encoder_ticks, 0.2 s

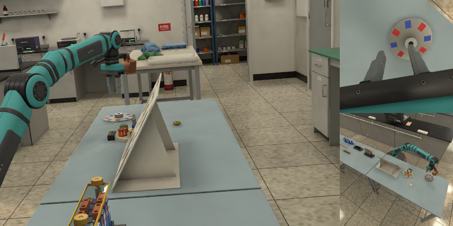R joints -58 39 43 0 98 18, 567 803 145, 0 0 -100, -64 77 0, 44. Base. Camera 601 -1181 488, 10 97 -23, 99 -12 -8
1390,2488,2542,2046,3159,2254,44,0,0,2048

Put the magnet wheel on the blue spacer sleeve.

1390,2488,2542,2046,3159,2254,44,5,34,2049
